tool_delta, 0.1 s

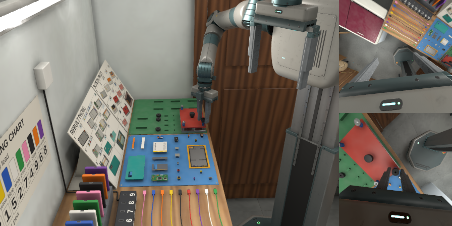R 158 774 1426, 0 100 0, 72 0 -69, 35. L 253 281 736, 0 100 0, -62 0 79, 128. Base. Camera 843, -1 46 89, 100 2 0

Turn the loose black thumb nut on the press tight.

R500501500500500434500 L500500500500500500500 B500500500
